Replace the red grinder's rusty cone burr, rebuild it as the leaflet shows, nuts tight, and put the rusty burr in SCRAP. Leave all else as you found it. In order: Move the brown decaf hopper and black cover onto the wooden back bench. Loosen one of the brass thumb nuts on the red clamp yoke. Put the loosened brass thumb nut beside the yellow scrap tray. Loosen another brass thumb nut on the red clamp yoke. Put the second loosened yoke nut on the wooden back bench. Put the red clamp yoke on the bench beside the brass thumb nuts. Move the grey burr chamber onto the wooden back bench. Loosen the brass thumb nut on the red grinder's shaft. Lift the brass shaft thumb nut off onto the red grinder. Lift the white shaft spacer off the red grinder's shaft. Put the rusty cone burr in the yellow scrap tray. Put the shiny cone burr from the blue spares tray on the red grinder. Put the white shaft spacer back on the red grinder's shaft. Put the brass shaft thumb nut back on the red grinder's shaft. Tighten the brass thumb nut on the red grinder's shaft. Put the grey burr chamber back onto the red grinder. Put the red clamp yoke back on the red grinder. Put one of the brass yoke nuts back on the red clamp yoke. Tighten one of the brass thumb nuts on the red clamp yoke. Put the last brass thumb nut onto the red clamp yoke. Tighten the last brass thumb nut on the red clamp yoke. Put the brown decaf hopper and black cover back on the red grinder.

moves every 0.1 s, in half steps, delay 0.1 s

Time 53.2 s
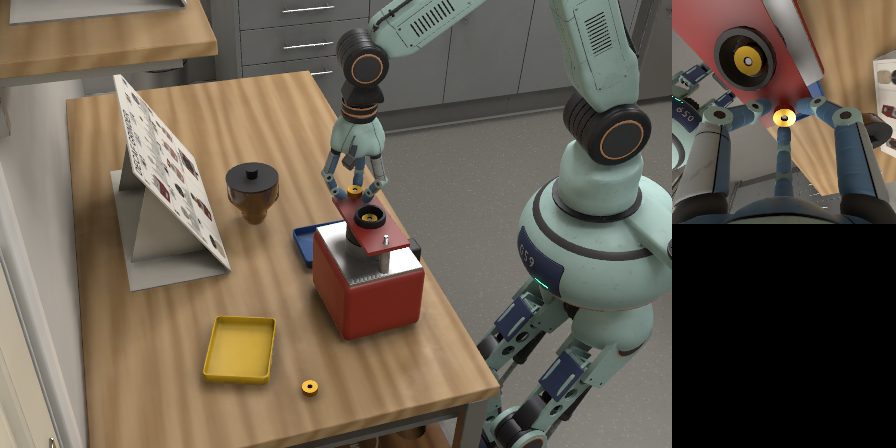C538 R512693527500600500432500573034t500475647i522513647m478513647e585586542

R500500500500620502500
R500500500500620502500
R500500500500620500500
R500502500500620500500t500505500i495497500m504497500
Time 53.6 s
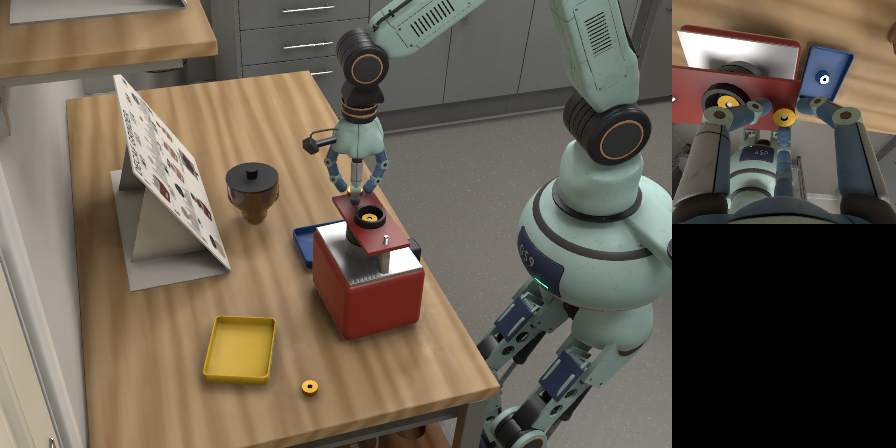C538 R512693527500600500514500599034t500475647i522513647m478513647e585586542

R500502500500620502500
R500500500500612502500t500505500m504498500
R500498500500572500500t500505500i495497500m505498500
Rt500505500i495497500m505498500
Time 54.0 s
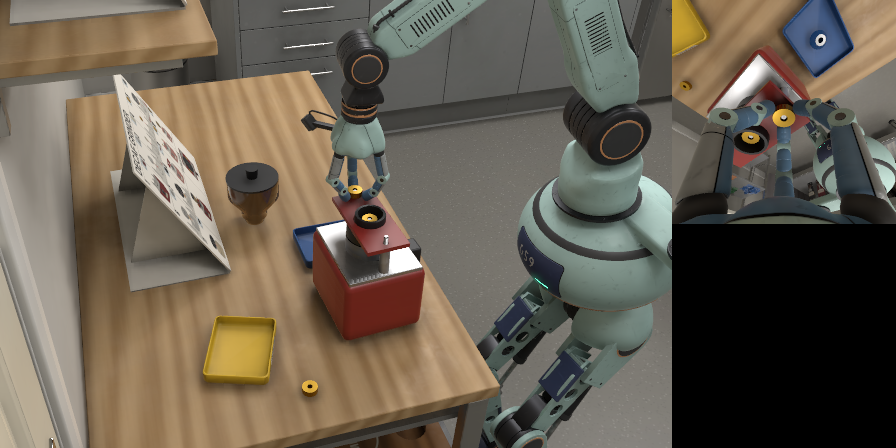C538 R512693527500600500583500556025t500480647i518510647m482510647e585586542

R500500500500504500500t500501500i497498500m504497500
Rt500503498i496498497m503498498
Rt500507496i490495494m508495495
R500502500500490500500t500512495i486492492m513493493
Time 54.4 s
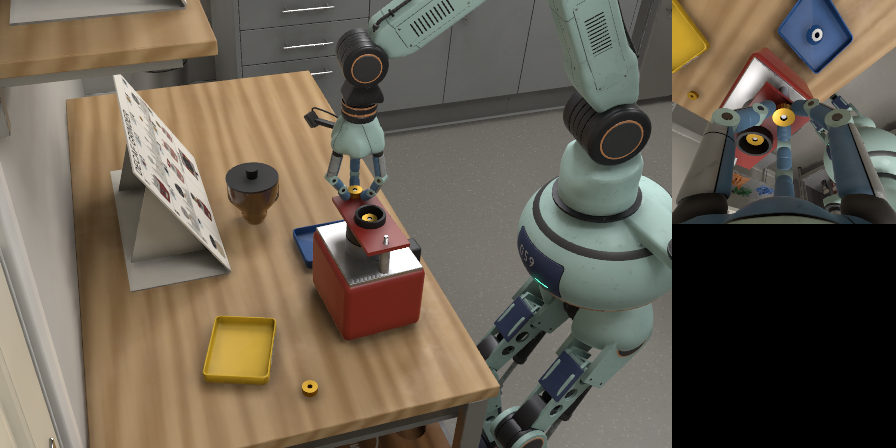C538 R512693527500600500585500552022t500481647i517509647m484509647e585586542

R500500500500450500500t500513494i485492492m513492492
R500498500500406500500t500512495m513493493
R500498500500384500500i486491493
R500498500500380498500
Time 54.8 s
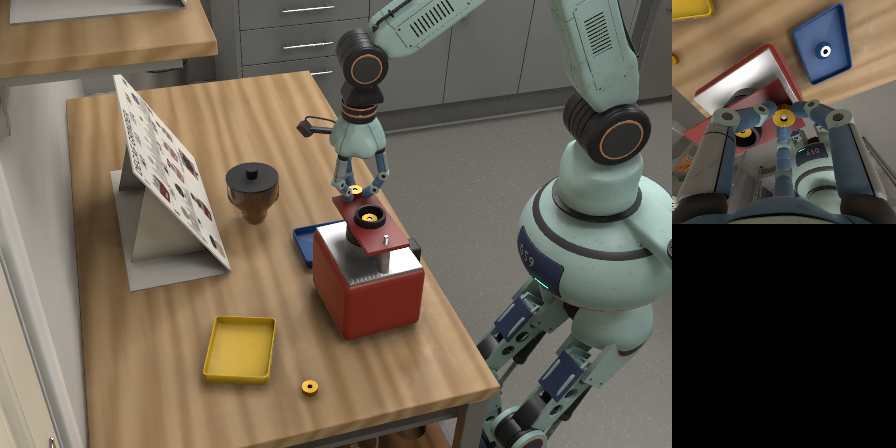C538 R512693527500600500552500585020t500482646i515510646m484509646e585586542

R500498500500380498500
R500498500500382500500
R500498500500380500500
R500498500500380500500
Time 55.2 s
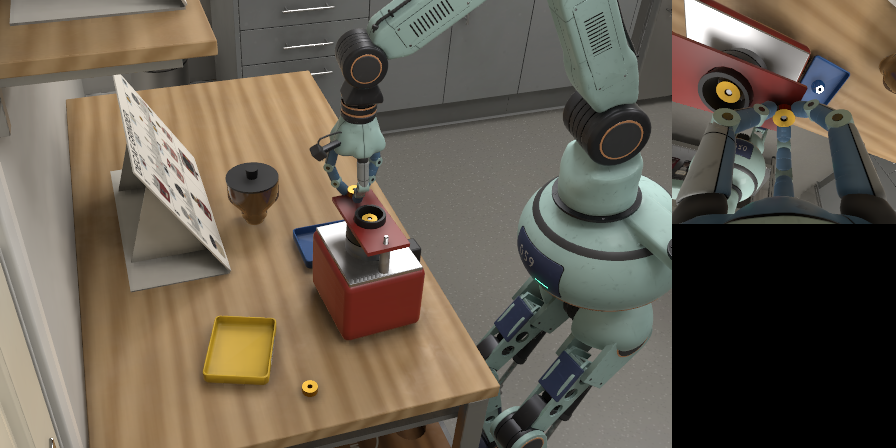C538 R512693527500600500466500594020t500482646i515509647m484509646e585586542

R500498500500380498500
R500498500500378498500
R500498500500378500500
R500498500500382500500
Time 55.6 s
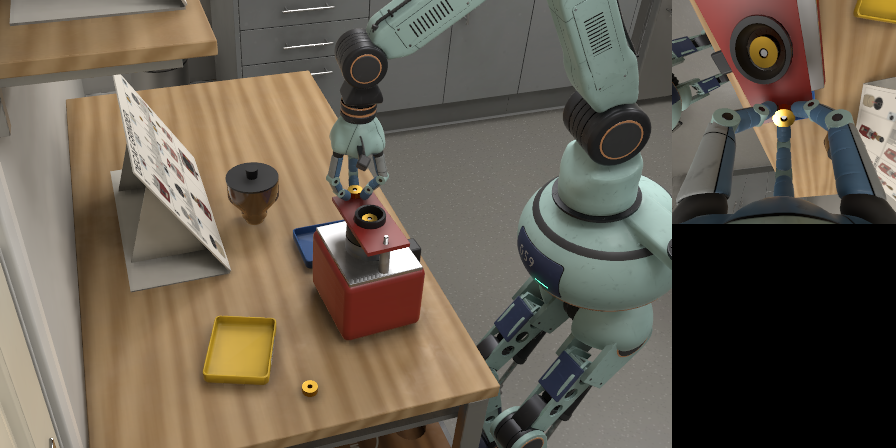C538 R512693527500600500405500532020t500482647i515509647m484509646e585586542

R500498500500380498500
R500498500500380498500
R500496500500380500500i487490492m514493493
R500496500500380500500
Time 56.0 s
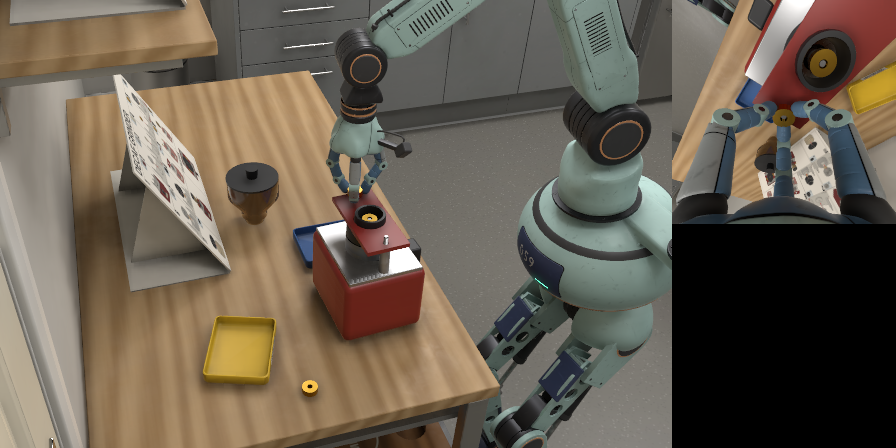C538 R512693527500600500415500447020t500482647i515509647m484509646e585586542

R500496500500378500500
R500498500500380500500
R502500500502382500500
R502500500502380500500
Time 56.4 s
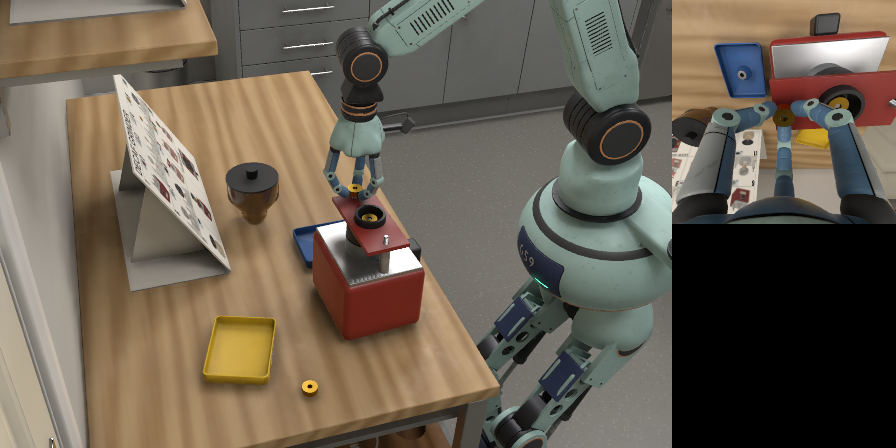C538 R512692527500600500489500401020t500482647i516508647m485509646e585586542

R500498500500380498500
R500498500500388498500
R500500500500430500500
R500500500500474500500
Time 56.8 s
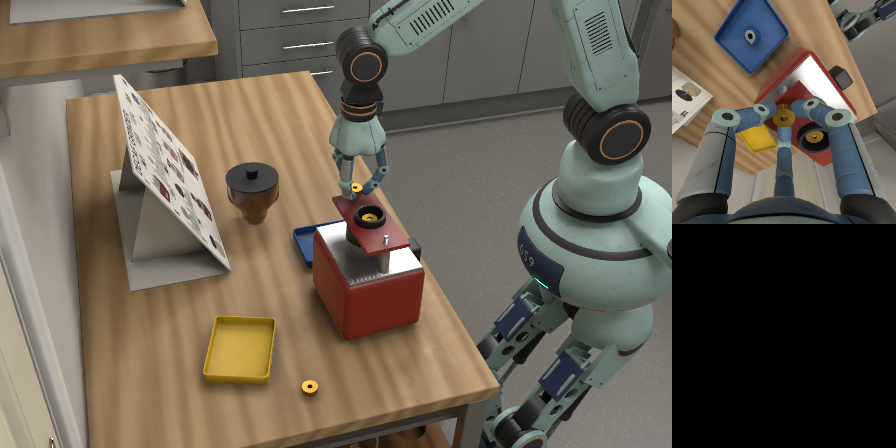C538 R512692527500600500566500425020t500482647i516508647m485509646e585586542

R500500500
hold
R500498500
R500482500
R500466498
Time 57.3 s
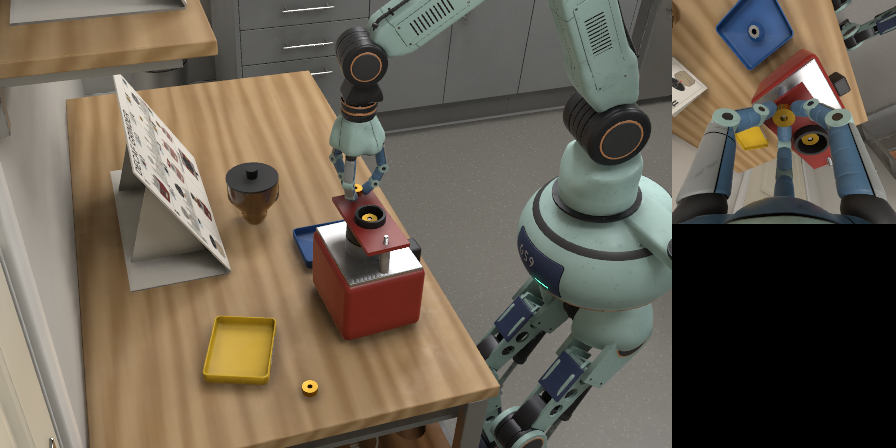C538 R512692527500600500570500428020t500482647i516508647m485509646e585586542

R500464486500504500500
R500472468500508500500
R496484440500516500500
R495494414500524500500i486492492m512492493
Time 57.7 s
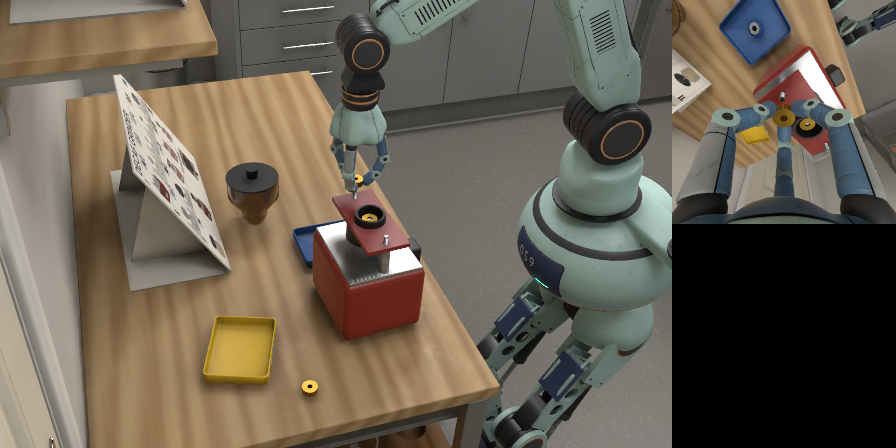C538 R512685524500600500567500426020t500482647i516508647m485509646e588585541

R497508394500532500500
R501518380500536500500
R503528378498536500500
R505536380498536502500
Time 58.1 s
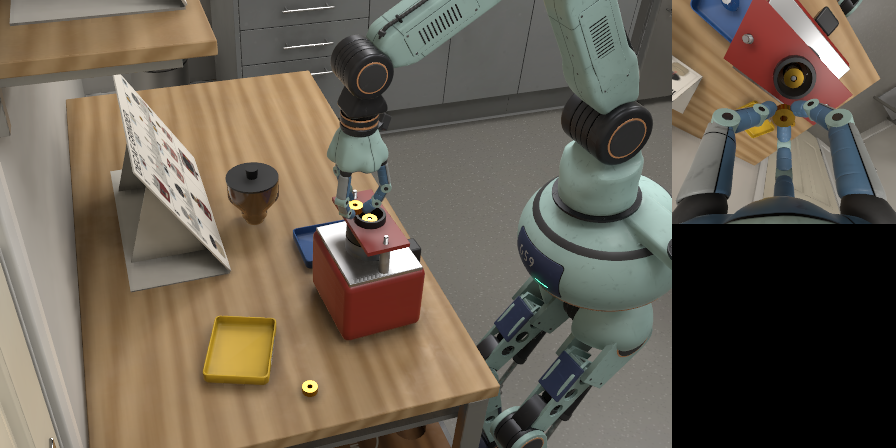C538 R511686502500600501550501413020t500482647i516509646m485509646e583588534

R507548388498538502500
R509562396498536500500
R511576414498534500500
R509590434498534500500
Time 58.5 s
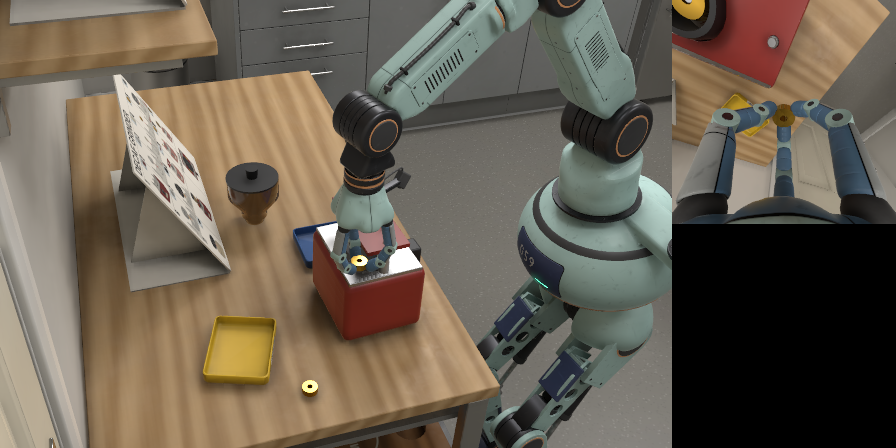C538 R513696478500600501524501403020t500482647i516509646m485509646e576595523

R510604458498536500500
R508618474498536502500
R506622488498536502500
R504620496498534500500
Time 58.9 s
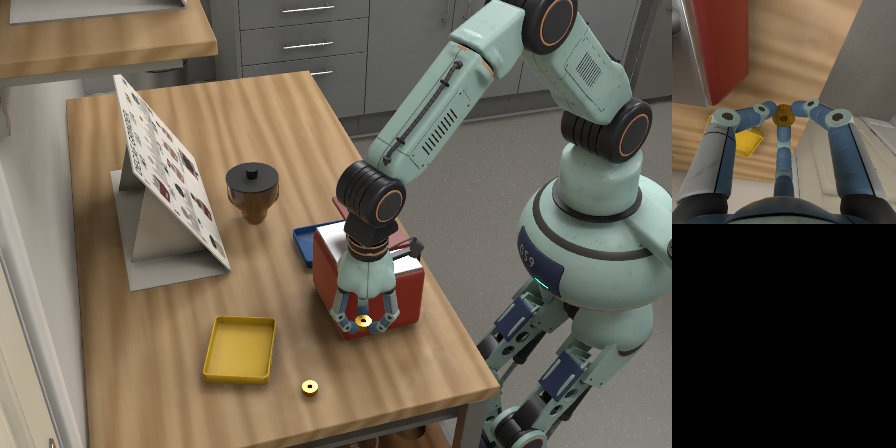C538 R515718467500600501498501400020t500482647i516509646m485509646e569605513

R502600500498524500500
R500576502498514502500
R500548502
R502526502
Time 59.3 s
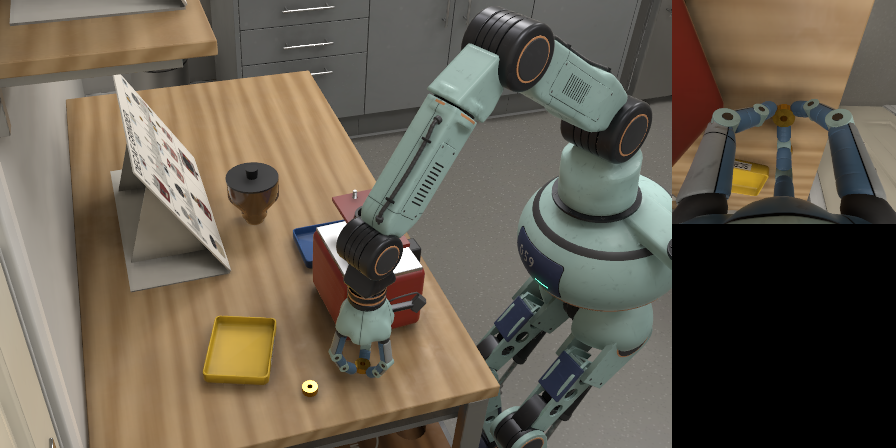C538 R516740466500600500479500402020t500482647i516509646m485509646e562616507

R500512502
R500504500500500500500
R500500500
hold
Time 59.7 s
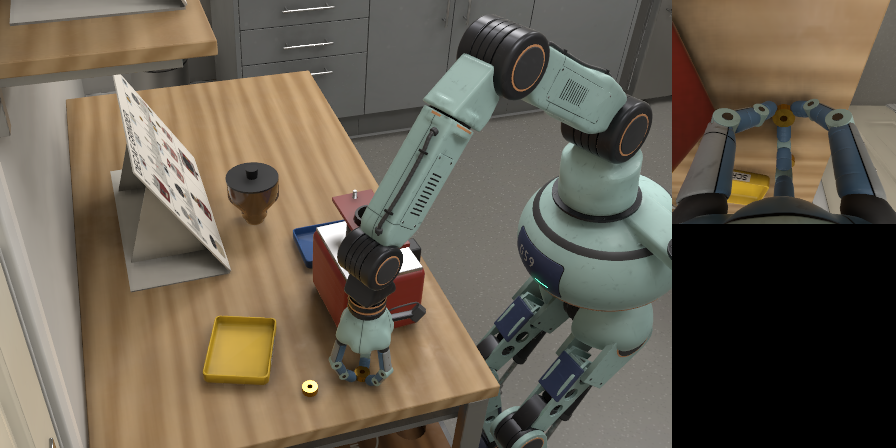C538 R516743466500600500479500402020t500482647i516509646m485509646e561618506

Rt500509496i490494495m509494495
Rt500503499i496498499m503498499
Rt500499500i501500500m499500500
Rt500497500i503501500m498502500
R500500500t500495500i505502500m496503500
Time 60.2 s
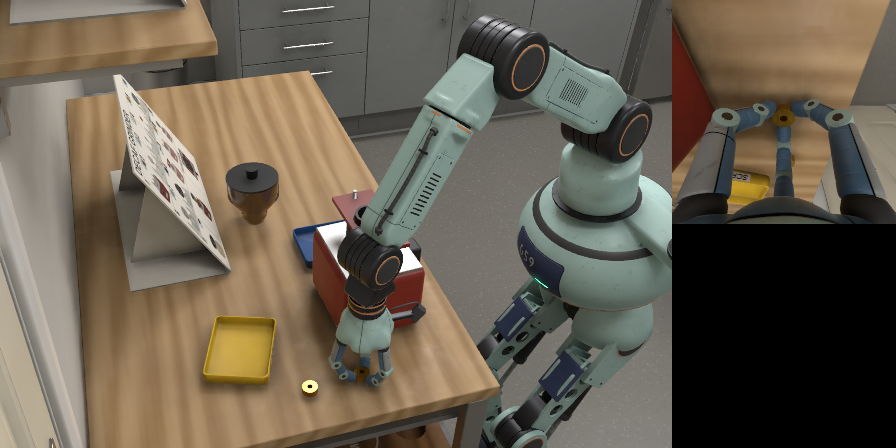C538 R516743466500600500479500402022t500481647i516509647m483509647e561618506

Rt500493500i507504500m494504500
Rm495503500
Rt500497500i503502500
Rm499500500
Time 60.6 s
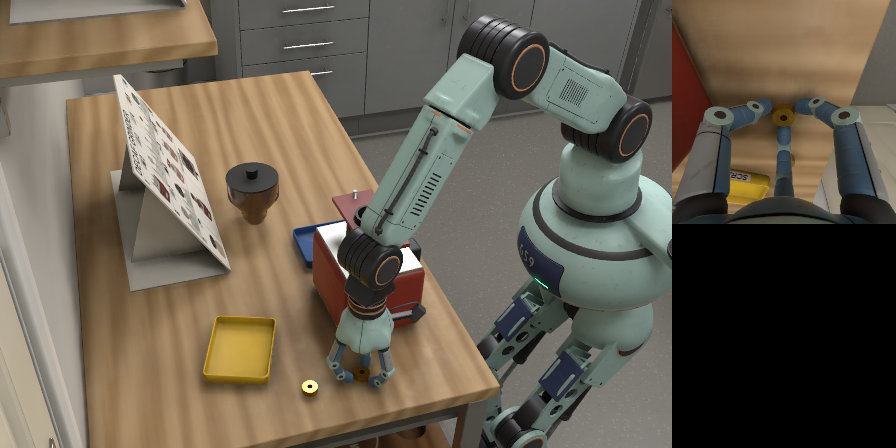C538 R516743467500600500479500402035t500474647i522512647m478513646e561618506

hold
hold
R500482500
R500462500t500495500i505503500m495503500
R502444500t500483500i515509500m485509500
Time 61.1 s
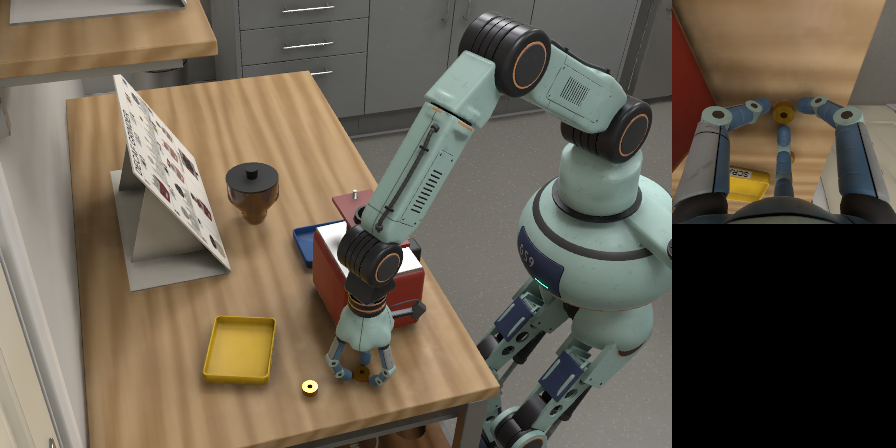C538 R516741466500600500479500402037t500473647i523513647m477513646e562617506

R504432500t500472500i525515500m475515500
R506414498500494500500t500472500i525515500m475515500
R512402500500486500500
R516396502500482500500
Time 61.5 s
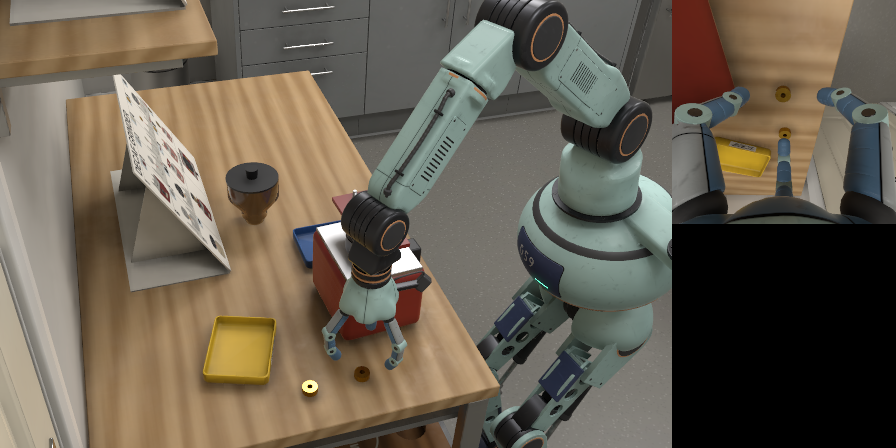C538 R517724466500600500482500402092t500445647i546527647m454527647e567609510

R516396508502480498500t500497499
R514400516502480498500
R510406526500480498500
R506422540500482498500
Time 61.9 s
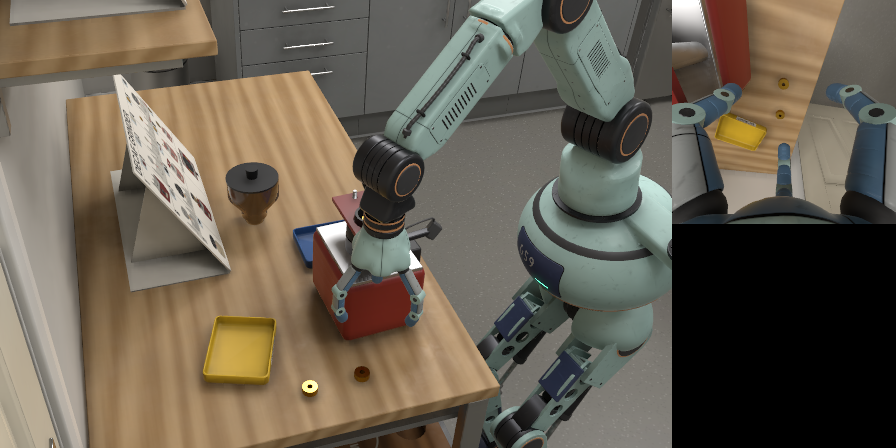C538 R520702469500600500497500400104t500440646i552530647m448530647e576598517

R502436552502484500500
R497448568502482500500
R491460582502482498500
R485472594500480498500
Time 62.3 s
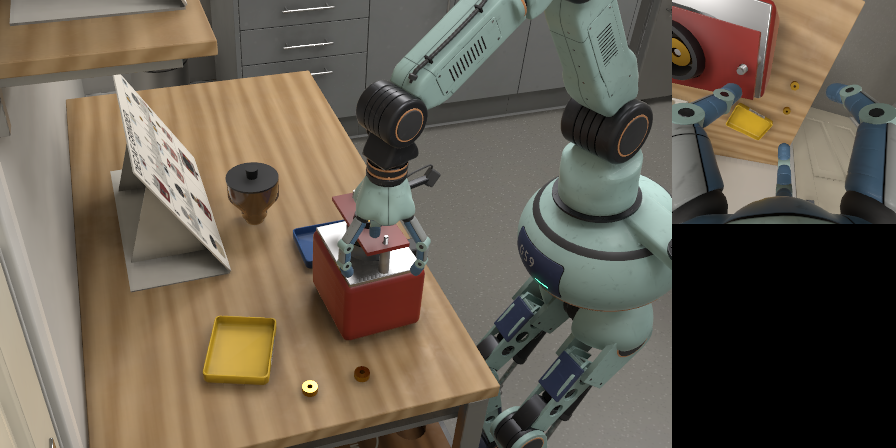C538 R520689481500600500510500401104t500440646i552530647m448530647e583590527

R483484602500480500500
R483492604502480500500
R483498604502480500500
R483502596502480500500
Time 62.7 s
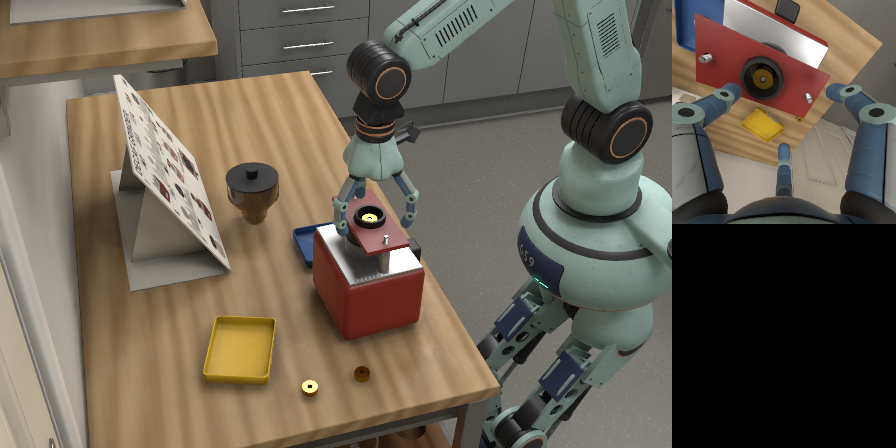C538 R517686503500600499525499403104t500440646i552530647m448530647e588586536

R487506588502482500500
R491510568502488500500
R494512544502494500500
R496508520
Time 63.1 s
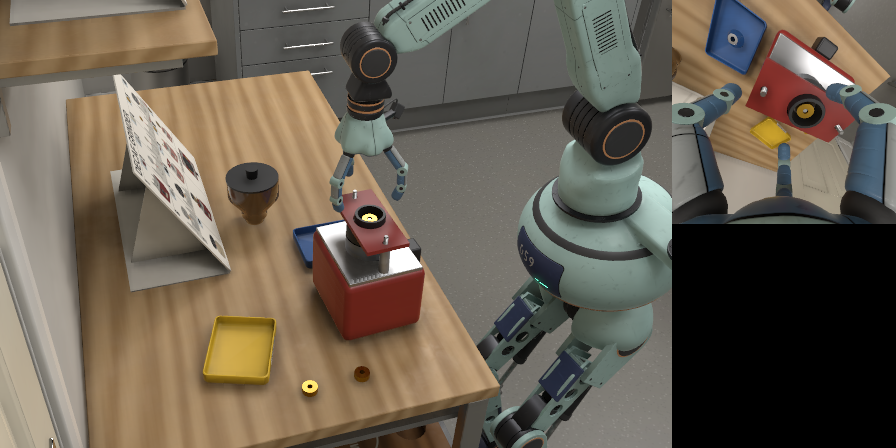C538 R514687520500600499536499407104t500440646i552530647m448530647e588585541

R498504506502498500500
hold
hold
R500522498500502500500
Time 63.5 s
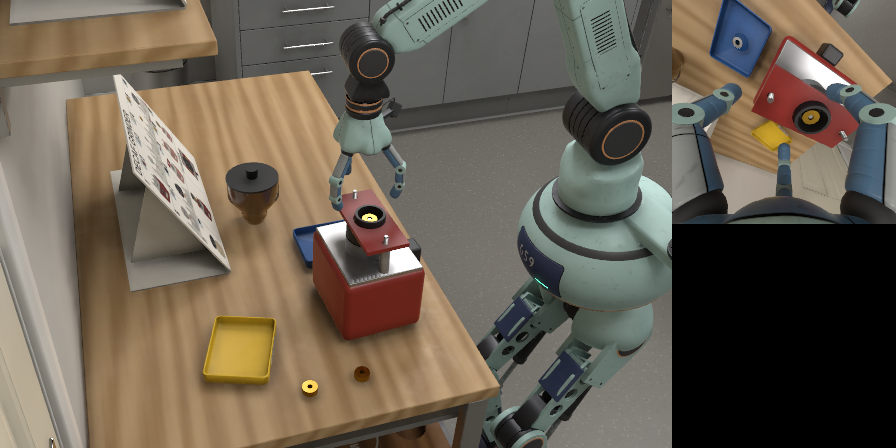C538 R514688522500600500537500407104t500440646i552530647m448530647e588585541

R500542498
R500544500500502500500
R500532500
R502518500
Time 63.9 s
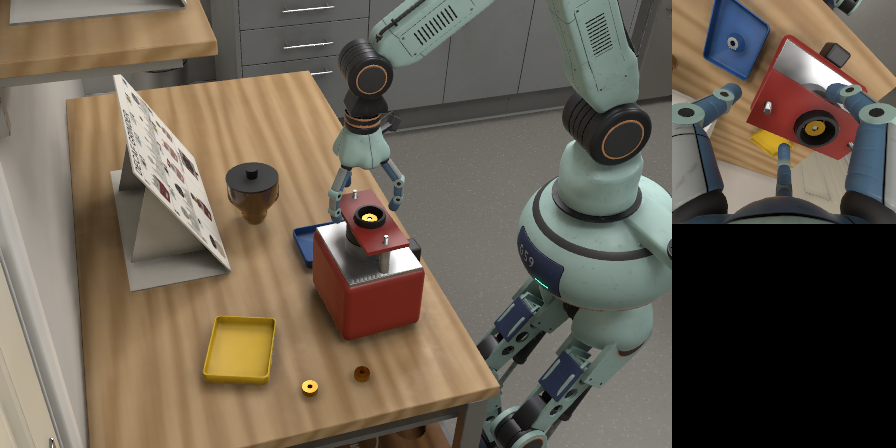C538 R513695522500600500536500407104t500440646i552530647m448530647e585586540

hold
R500500500
Rt500508500i495497500m505497500
Rt500515500i490494500m510494500
Rt500513500i490494500m510494500
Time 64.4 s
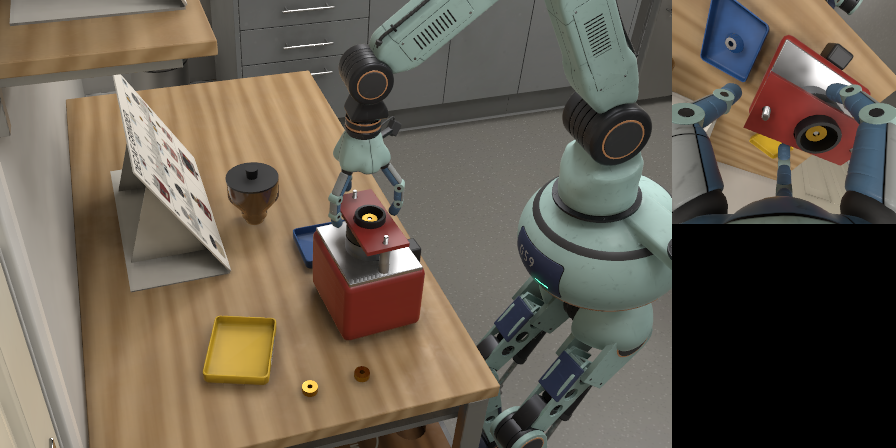C538 R514697522500600500536500407102t500441646i551530647m449530647e584587540

Ri490494500m510494500
Ri501500500m499500500
Rt500510500i501501500m499501500
Rt500511500
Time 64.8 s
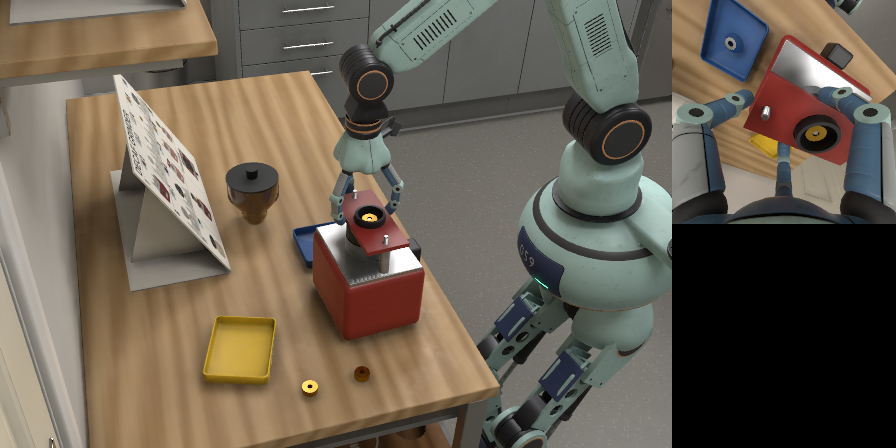C538 R514697522500600500536500407083t500454646i545525647m456525647e584587540

Rt500511500
Rt500501499i493496499m507496499
Rt500505498i486492498m514492498
Rt500510497i481489497m519489497
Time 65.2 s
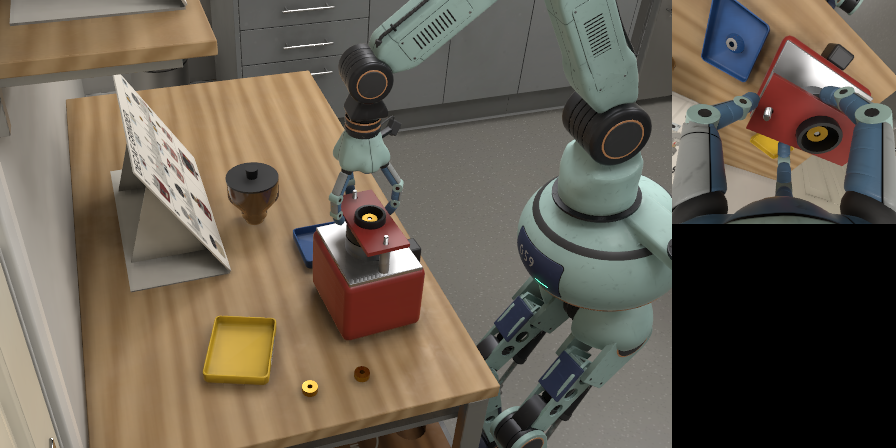C538 R514697522500600500536500407080t500461647i545526647m455526647e584587540

Rt500512497i483491498m517491498
Ri483493498
Rm516493498
hold
R500498498
R500488498
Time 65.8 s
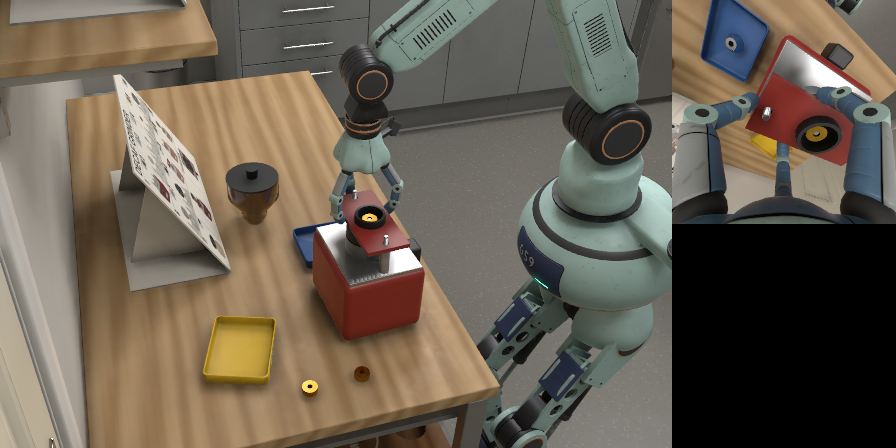C538 R514697522500600500536500407076t500460646i544523646m457523646e584587540

R500474500
R500468500
R502468498
R500468498
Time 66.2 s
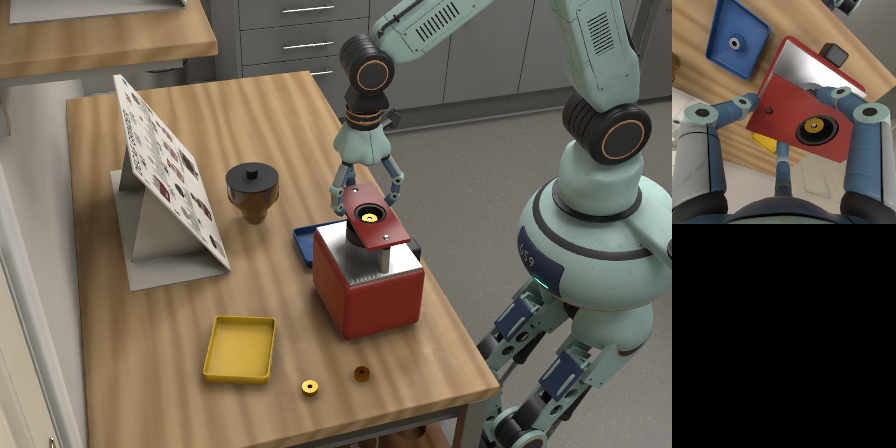C538 R514692522500600500536500407075t500461646i544523647m457522646e586586540

R498468494
R492474476
R486486454500502500500t500517496i486493497m513493497
R479498422500512500500i487496498
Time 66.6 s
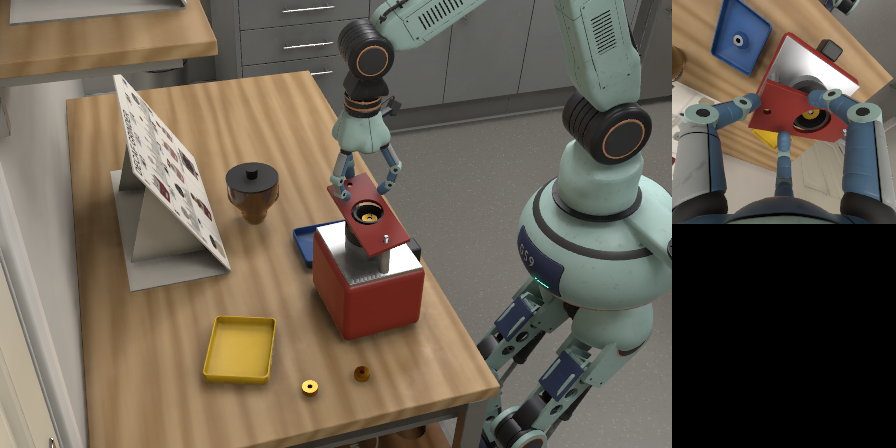C538 R512686520500600501536501407059t500460646i536517646m472516644e588585541

R479508394498524500500t500522496i488495497
R485518380498546500500t500510498i490495497m508496498
R493524384498562500500t500489504i505503503m492505504
R499520426498546502500m491505504
